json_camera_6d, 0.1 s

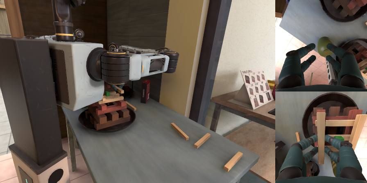R -125 -24 899, -4 95 32, -83 15 -54, 11, tips 19 -13 130, 19 14 131, -19 14 131, -19 -13 131. L -407 -181 1100, -5 95 32, 96 14 -26, 27, tips 18 21 131, 19 -22 131, -19 -22 131, -19 22 131. Base. Camera 1321, 5 -95 -32
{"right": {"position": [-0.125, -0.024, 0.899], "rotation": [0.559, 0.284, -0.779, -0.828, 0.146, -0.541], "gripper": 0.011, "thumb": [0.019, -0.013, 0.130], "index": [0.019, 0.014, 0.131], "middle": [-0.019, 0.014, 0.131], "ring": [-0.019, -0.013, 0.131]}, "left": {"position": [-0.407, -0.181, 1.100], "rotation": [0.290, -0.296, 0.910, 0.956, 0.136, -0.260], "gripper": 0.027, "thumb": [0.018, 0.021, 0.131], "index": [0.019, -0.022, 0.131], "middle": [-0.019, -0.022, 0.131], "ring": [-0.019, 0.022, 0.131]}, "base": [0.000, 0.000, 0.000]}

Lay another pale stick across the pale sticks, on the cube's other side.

{"right": {"position": [-0.132, -0.020, 0.900], "rotation": [0.559, 0.288, -0.777, -0.828, 0.140, -0.544], "gripper": 0.000, "thumb": [0.019, 0.009, 0.118], "index": [0.019, -0.019, 0.109], "middle": [-0.019, -0.020, 0.109], "ring": [-0.019, 0.020, 0.109]}, "left": {"position": [-0.407, -0.181, 1.100], "rotation": [0.290, -0.296, 0.910, 0.956, 0.136, -0.260], "gripper": 0.028, "thumb": [0.018, 0.021, 0.131], "index": [0.019, -0.022, 0.131], "middle": [-0.019, -0.023, 0.131], "ring": [-0.019, 0.022, 0.131]}, "base": [0.000, 0.000, 0.000]}
